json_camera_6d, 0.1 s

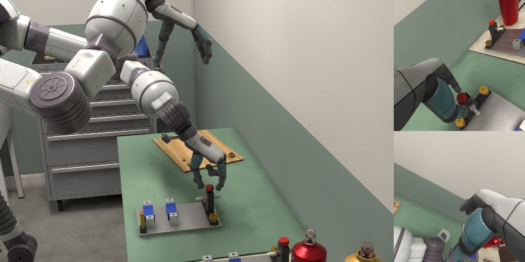R -45 -220 1550, 1 93 37, 100 -2 3, 119, tips 21 -14 152, 30 130 154, 6 130 155. L 41 171 1664, 3 92 38, -97 -6 22, 20, tips 22 -30 153, 23 -87 155, 8 -55 91. Camera 892, -2 -93 -37
{"right": {"position": [-0.045, -0.220, 1.550], "rotation": [-0.034, -0.372, 0.928, 0.999, -0.024, 0.026], "gripper": 0.119, "thumb": [0.021, -0.014, 0.152], "index": [0.030, 0.130, 0.154], "middle": [0.006, 0.130, 0.155]}, "left": {"position": [0.041, 0.171, 1.664], "rotation": [-0.223, 0.377, -0.899, -0.975, -0.060, 0.216], "gripper": 0.020, "thumb": [0.022, -0.030, 0.153], "index": [0.023, -0.087, 0.155], "middle": [0.008, -0.055, 0.091]}}

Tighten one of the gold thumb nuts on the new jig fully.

{"right": {"position": [-0.045, -0.220, 1.550], "rotation": [-0.033, -0.372, 0.928, 0.999, -0.024, 0.026], "gripper": 0.119, "thumb": [0.021, -0.014, 0.152], "index": [0.030, 0.130, 0.154], "middle": [0.006, 0.130, 0.155]}, "left": {"position": [0.042, 0.171, 1.664], "rotation": [-0.223, 0.377, -0.899, -0.974, -0.061, 0.216], "gripper": 0.020, "thumb": [0.022, -0.030, 0.153], "index": [0.023, -0.087, 0.154], "middle": [0.008, -0.054, 0.092]}}
